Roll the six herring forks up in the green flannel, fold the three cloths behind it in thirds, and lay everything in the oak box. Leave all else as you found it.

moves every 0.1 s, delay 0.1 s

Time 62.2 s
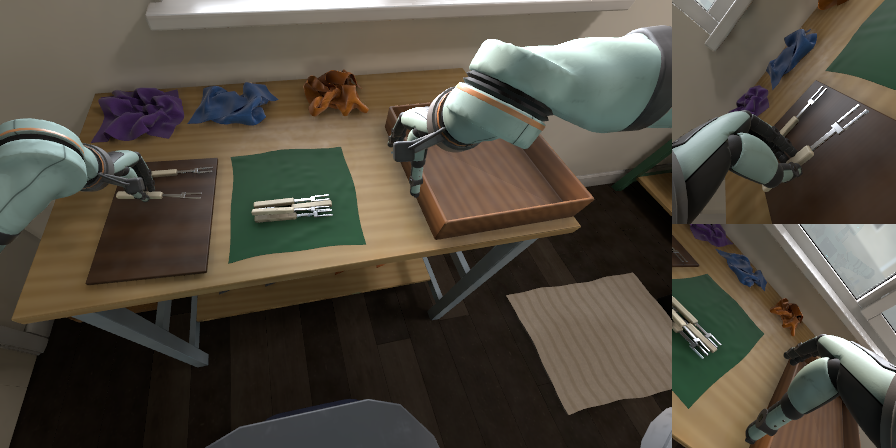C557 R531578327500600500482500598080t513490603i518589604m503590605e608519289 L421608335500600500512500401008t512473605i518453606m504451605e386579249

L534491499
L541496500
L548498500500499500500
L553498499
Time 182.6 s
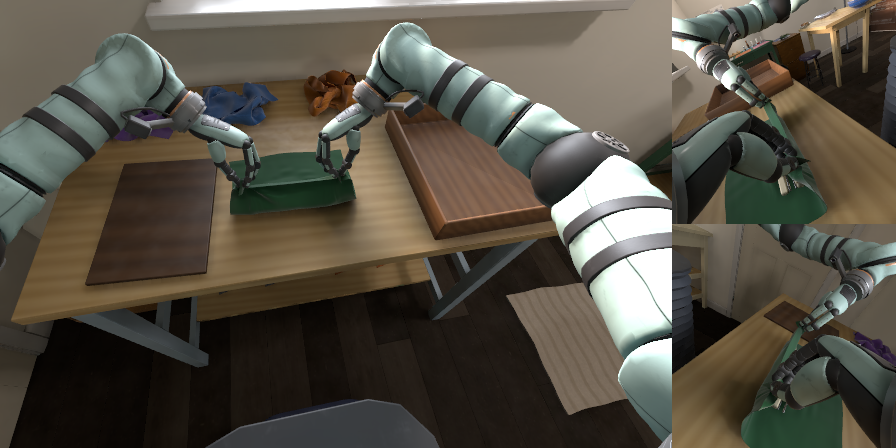C557 R508599341503593463401498485000t513535602i517546604m504547603e575560307 L466599334511593464402503479000t512465603i518454605m504454605e412564279

hold
hold
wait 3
R500498500 L500498499
R500499502 L500499501
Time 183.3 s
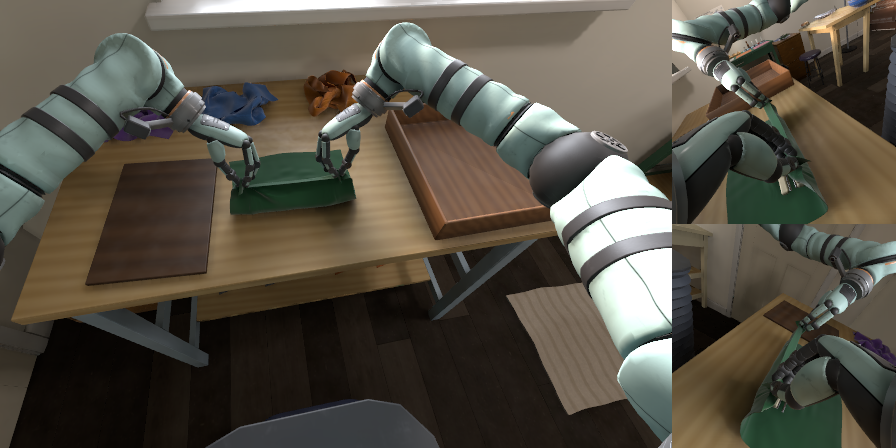C557 R508599342503593463401498485000t513535602i517546604m504547603e575560307 L465599334511593464402503479000t512465603i518454605m504454605e412564279

R499500503 L500500503
R499501503 L499501504
R499501503501500500500 L499501504
R499501503 L499501503
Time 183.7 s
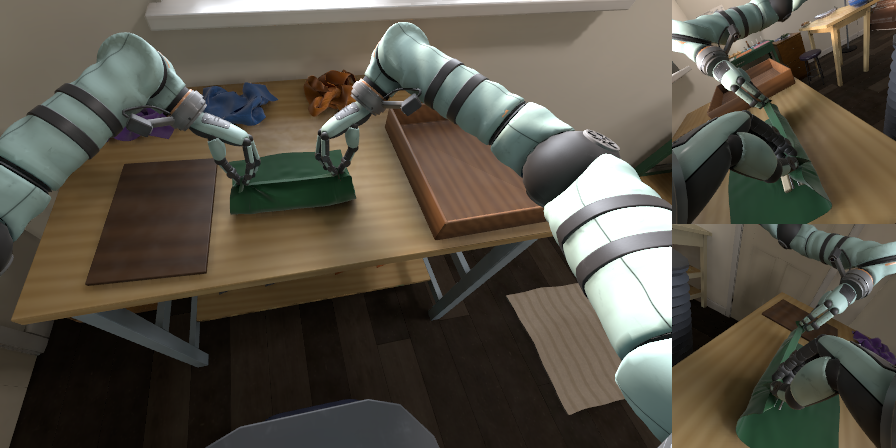C557 R507600343503593463401498485000t513535602i517546604m504547603e573560308 L465600336511593464402503479000t512465603i518454605m504454605e413563280

R500501503 L499501503
R500501504 L499501503501499501500
R499500504501500500500 L499501503
R499501503 L499501504501500500500
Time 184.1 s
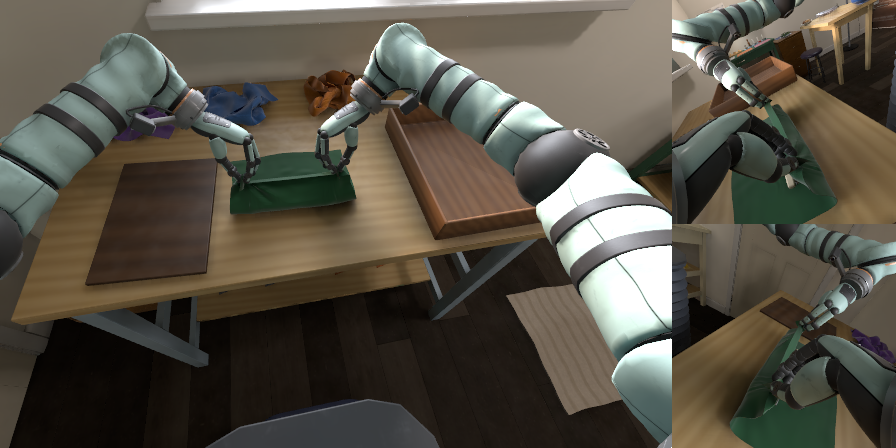C557 R507601346503593463401498485000t513535602i517546604m504547603e571561308 L465601338510593464402503478000t512465603i518454605m504454605e415563281

R499501503 L499501503
R499501503 L499501502
R500502503501500500500 L499501502
R500502502 L500502503501500500500
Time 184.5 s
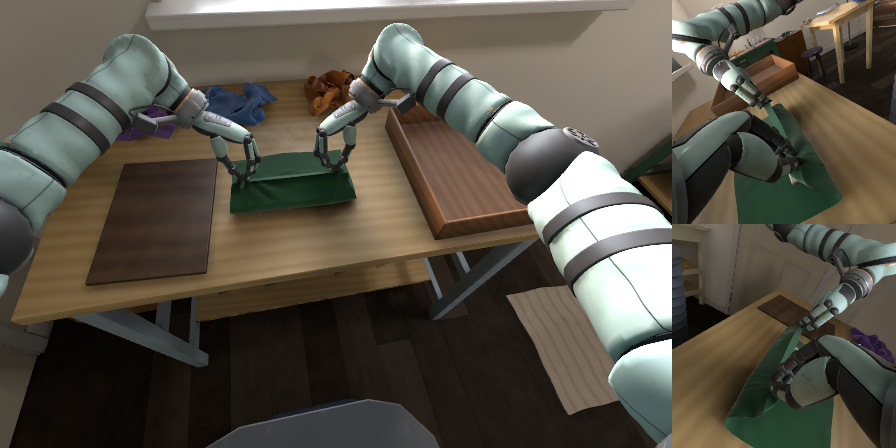C557 R506602348503593464401498485000t513535602i517546604m504547603e568560308 L464602340511593465402503478000t512465603i518454605m504454605e418563282

R499502502 L500502503
R499502502501501500500 L499502502
R499502502 L499502502501500501500
R500502502501500500500 L500502502
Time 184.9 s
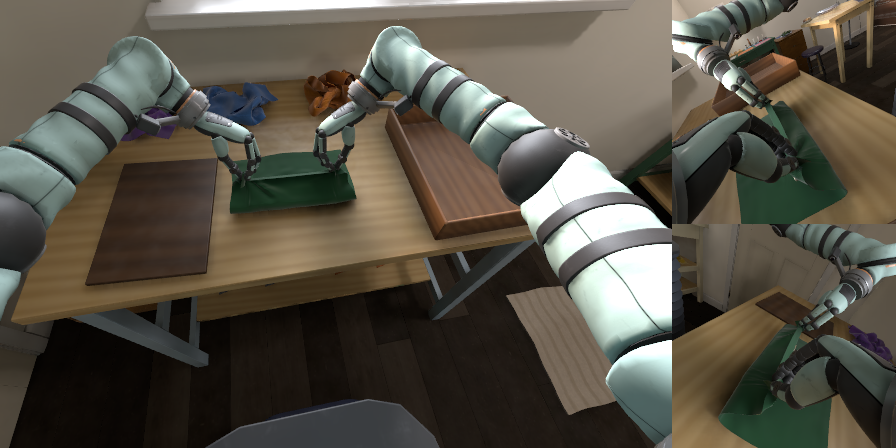C557 R506604350503594465401498486000t513535602i517546604m504547603e566561308 L464604342511593466402503479000t512465603i518454605m504454605e421563283

R500502502 L500502502501500500500
R500502502501500500500 L499502502
R499502501 L499502501501500500500
R499502501501500500500e488505500 L500503500
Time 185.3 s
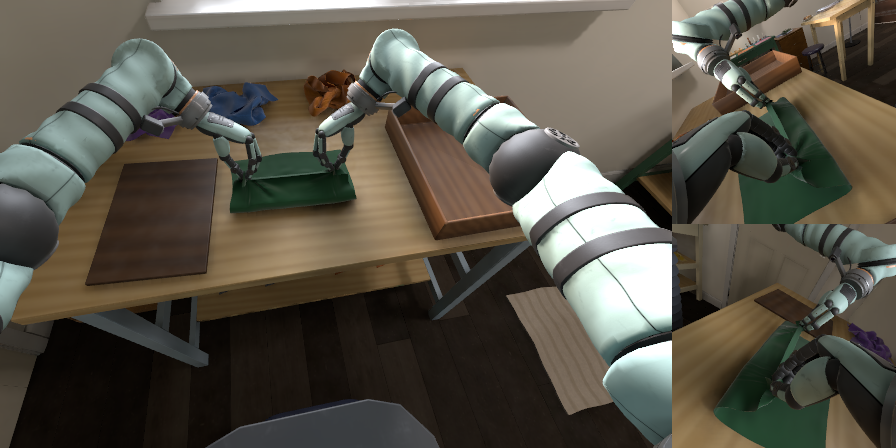C557 R506606351503594466401498486000t513535602i517546604m504547603e563561309 L464606344510594466402503479000t512465603i518454605m504454605e424562284

R500502501 L500503500501500501500
R500503501501500500500 L500503501
R499503501 L500502501501500500500
R500503500501500500500 L500502500
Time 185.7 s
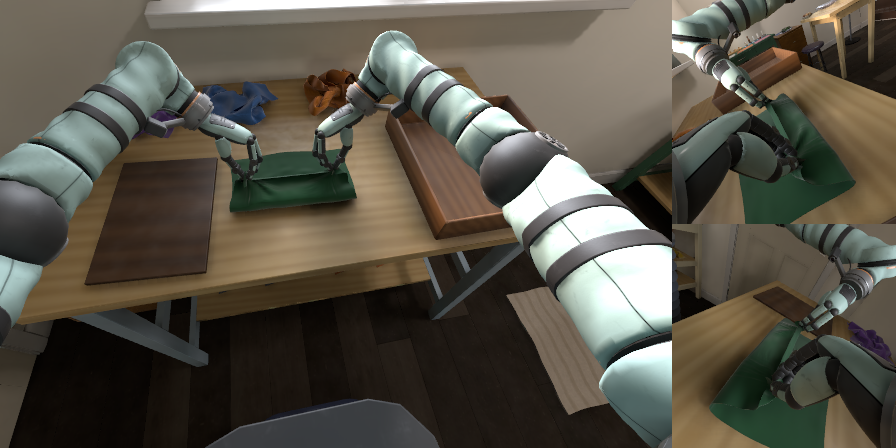C557 R506607353503594467401498486000t513535602i517546604m504547603e560562308 L464608345510594467402503479000t512465603i518454605m504454605e426562285

R500503500 L499503499501500500500
R499503500501500500500 L500503499
R499503499 L500503499501500500500
R500503498501500501500 L500503498
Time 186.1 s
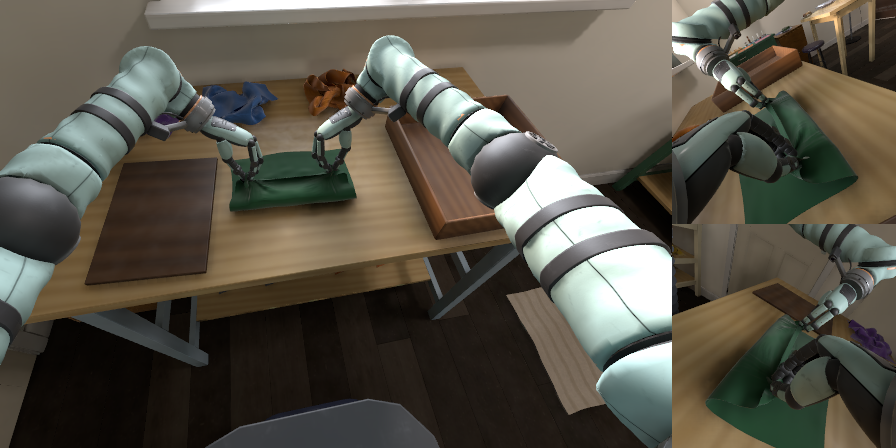C557 R505610354503595468401498485000t513535602i517546604m504547603e558562308 L464610346510594468402503479000t512465603i518454605m504454605e429562285

R501504498 L500504497501500501500
R501504498501500500500 L501504497
R500503498 L501503497501499500500
R500503498 L500503497
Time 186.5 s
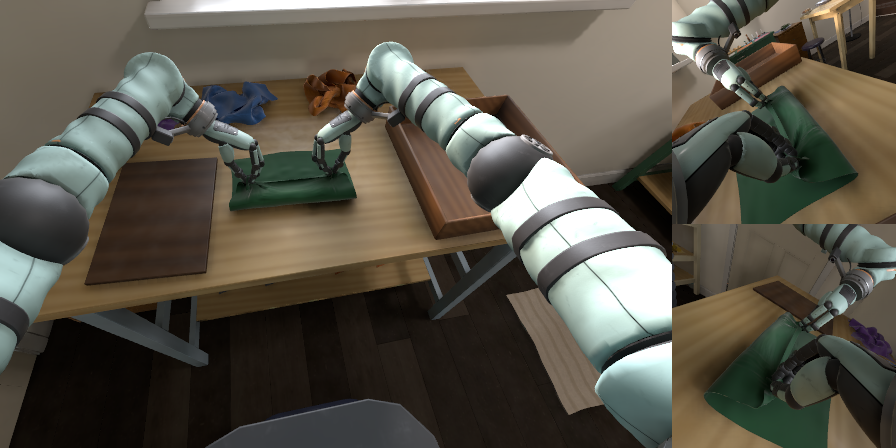C557 R505612354502595468401497485000t513535602i517546604m504547603e557563308 L464612347509595469402503479000t512465603i518454605m504454605e431562286

R500503498501500500500 L499503497501500500500
R500503498 L501503497
R500503497 L501503497
R500502497 L500502497
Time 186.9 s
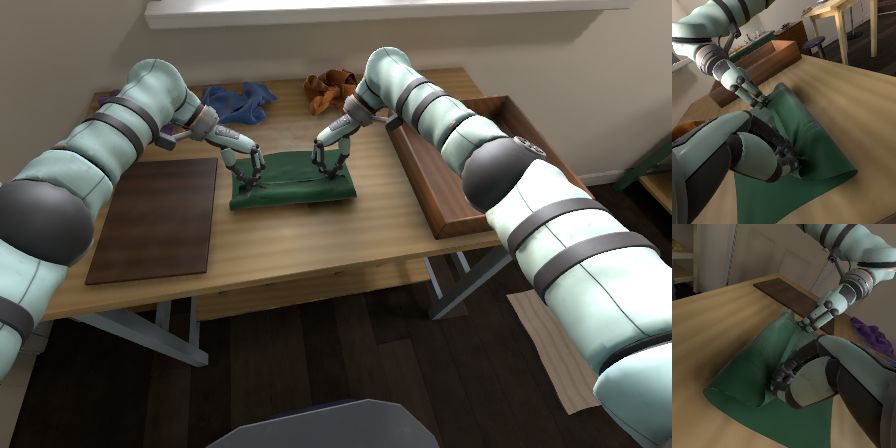C557 R505615355502595469401498485000t513535602i517546604m504547603e555564308 L464615347510595470402503478000t512465603i518454605m504454605e431563286

R500501497 L500501496
R500500496 L501500495
R501500495 L501500494
R501499495 L501500493
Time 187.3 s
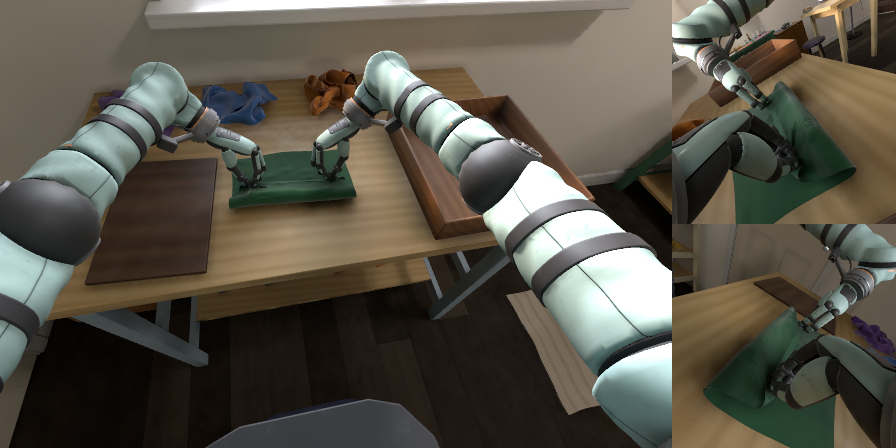C557 R505616354502595469401497485000t513535602i517546604m504547603e554565308 L464616347510595470402503478000t512465603i518454605m504455605e433563286

R501499494 L501500493
R501499493 L501500493
R501498494 L501500493
R501498495 L501500493
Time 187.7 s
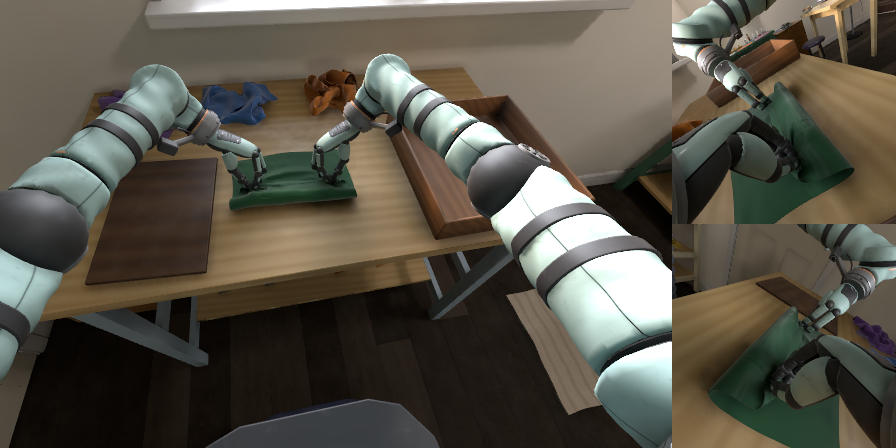C557 R505616353502595469401498485000t513535602i517546604m504547603e558566307 L464616346510595470402503478000t512465603i518454605m504455605e429565285

hold
hold
hold
hold
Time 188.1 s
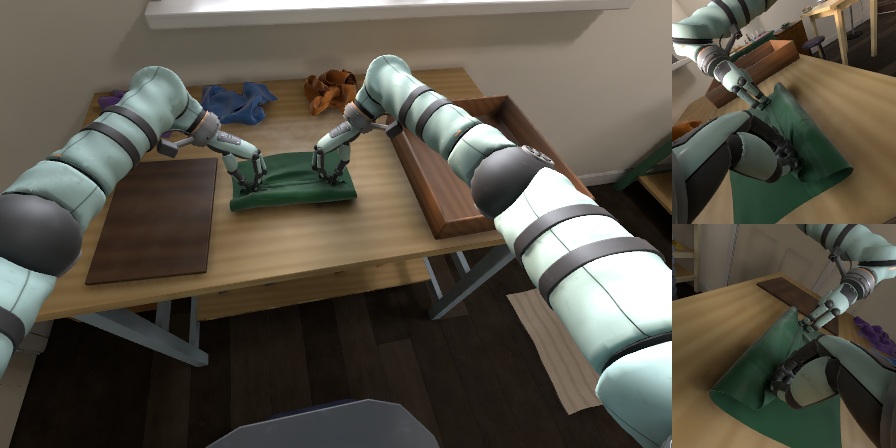C557 R505616352502595469401498485000t513535602i517546604m504547603e559567307 L465616345510595470402503478000t512465603i518454605m504455605e427566284

hold
R500498496
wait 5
R500498498
hold
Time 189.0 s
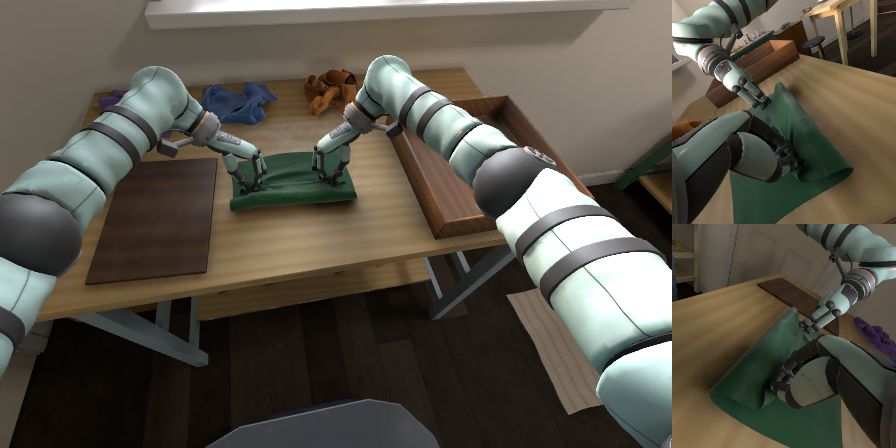C557 R505616352502595469401498485000t513535602i517546604m504547603e560567307 L465616345510595470402503478000t512465603i518454605m504455605e427566284

hold
hold
hold
hold
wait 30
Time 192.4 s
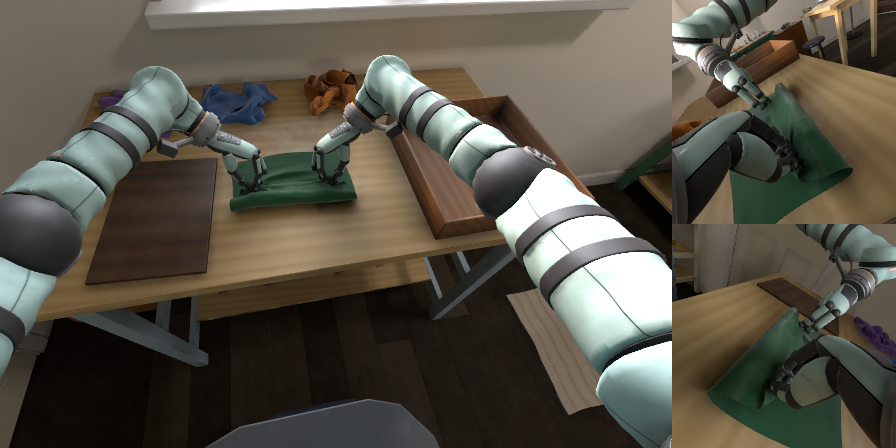C557 R505616352502595469401498485000t513535602i517546604m504547603e560567307 L465616345510595470402503478000t512465603i518454605m504455605e427566284

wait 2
R501498498t501505499i500495499 L498500496
R503498498t501501500i500498500m500501501 L497500496t501496499i499504499m500500499
R504498499t500494502i501504501m500505502 L497500497t501505500i500496500m500494500
R503498499t500491502i501506501 L496500497t501506502i500496501m499495501
R503498499t500485502i501512501m500510501 L496500497t501513501i500489500m499490501
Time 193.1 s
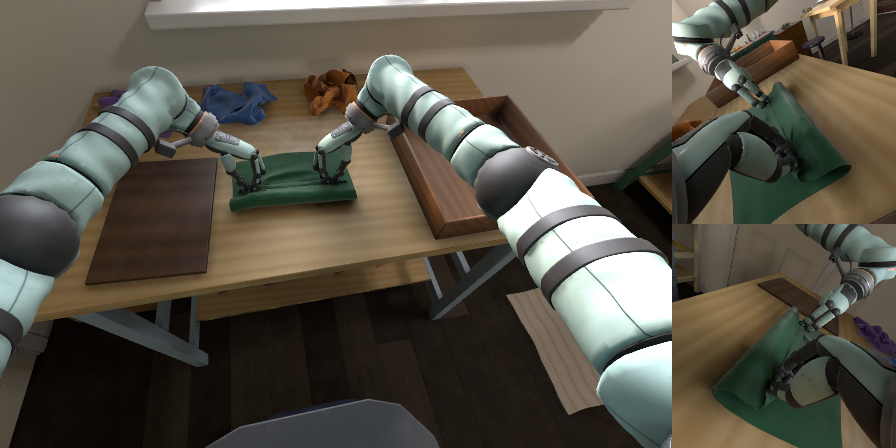C557 R506616352502595469401497485001t513534603i517547605m504548604e560567307 L464616345510595470402503478000t512465603i518454605m504453604e427566284

R503498499t500494501i500504500m500502500 L496499497t500507501i500493501m500497501
R503498499t500493500i500507500m500506500 L497499497t500509500i500488500m500493500
R503498499t500499500i500502500m500501500 L497498497t500502500i500493500m500499500
R503497499t500494500i500507500m500507500 L497497497t500506500i500488500m500493500
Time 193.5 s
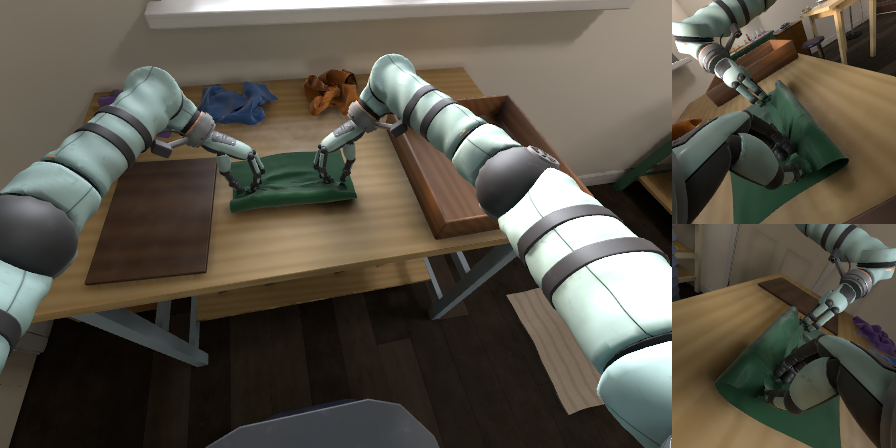C557 R507616353502595469401497485018t513524605i518555605m504555605e561567307 L462616345510595470402503478017t513475604i518446605m503446605e426566284

R503496500501500500500t500498500i500502500m500502500 L497496498501500500500t500502500i500493500m500498500
R503495500502500500500t500495500i500505500m500505500 L497495499502500501500t500506500i500493500m500494500
R503494501503500501500t500498500i500501500m500501500 L496493499503500501500t500503500i500501500m500497500
R503492501504501501500t500496500i500503500m500503500 L497491499504500501500t500504500i500502500m500496500
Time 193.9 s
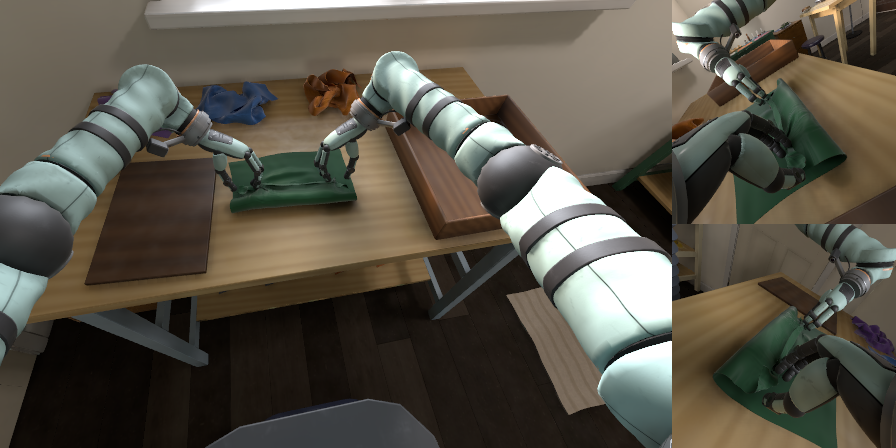C557 R508615353502596470401498485027t513520604i518560605m504559605e562566307 L461615345509595471402503478029t513480604i518435605m503441605e425566283

R503490501505501500500 L497491500504500501500
R502490501505500501500 L498490500505500501500t500502500
R501490500505500501500t500499500 L498489500506500501500
R501488500506500501500 L498488500506500501500
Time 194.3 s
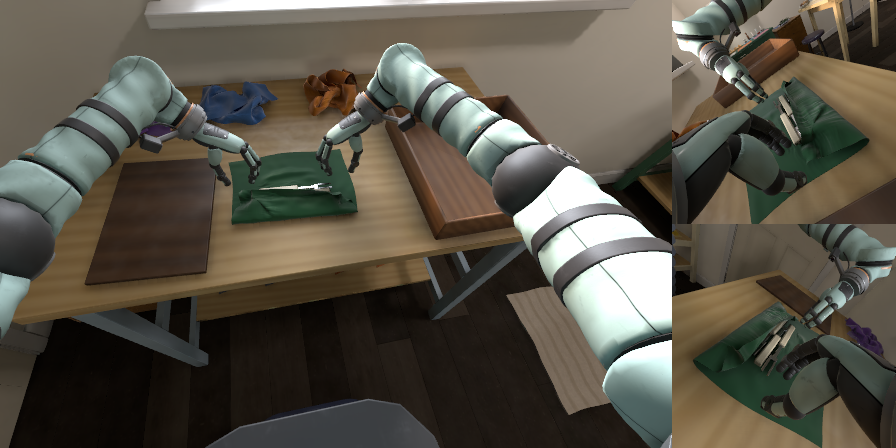C557 R509612355501597477401498486033t512516604i518562605m504562605e566566307 L459612346508597478402503479033t513483604i518437605m503437605e420566282

R501486501507500501500t500501500i500499500m500499500 L499487500506499501500t500499500i500501500m500501500
R500485500508500501500 L499485499508499501500e487495497
R500485499508500501500 L499485499508500502500
R501490499 L500490499505500501500
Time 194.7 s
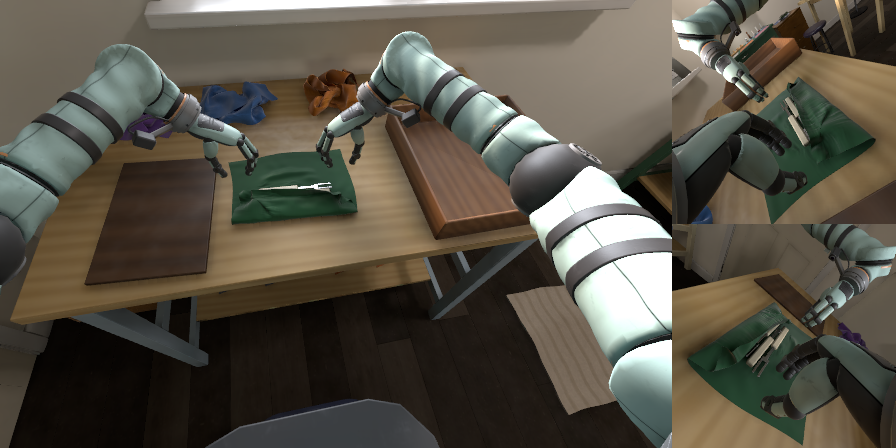C557 R509607356500599487401498485032t512517604i518562605m504562605e572565307 L459607347506599488402503478033t513483604i518438605m503438605e414565280

R500496499501500501500
hold
hold
L500498498
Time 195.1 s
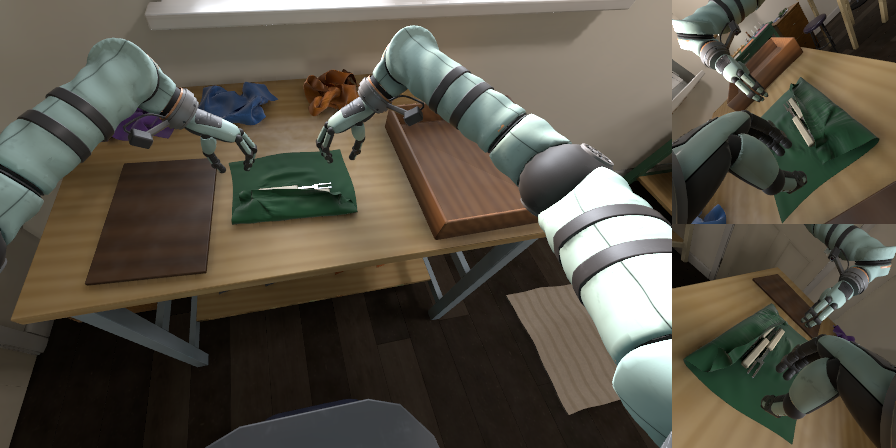C557 R509605357499600491401497485031t513517604i518562605m504561605e574564307 L459605348505600492402503478032t513483604i518438605m503438605e412564279

R501498498
hold
hold
R501499499
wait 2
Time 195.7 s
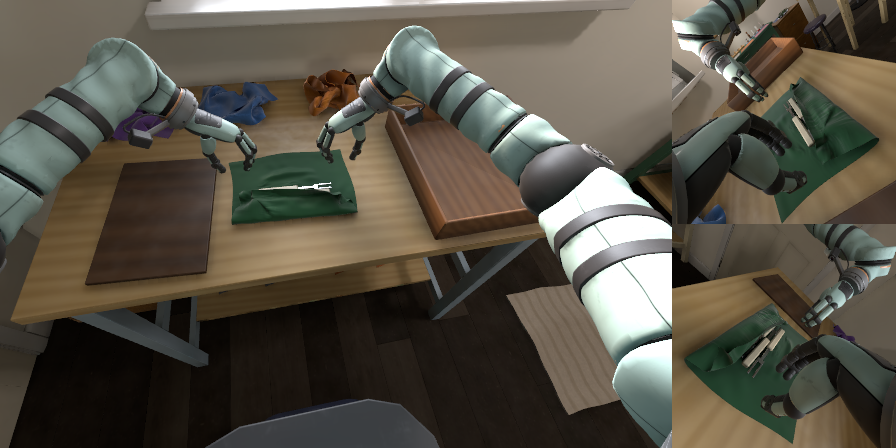C557 R510605357499600491401497485031t513517604i518562605m504561605e574564306 L459605348505600492402503478032t513483604i518438605m503438605e412564279

hold
R500498497501504500500 L501498497501496500500i500501500
R499498495502508499500t500501500 L503498496501492501500m500501500
R498498493502511499500t500505500i500497500m500498500e514500497 L505498495501488501500t500496500m500502500
R498498492502514500500t500501500i500498500m500499500 L506499494502484501500t500499500i500501500
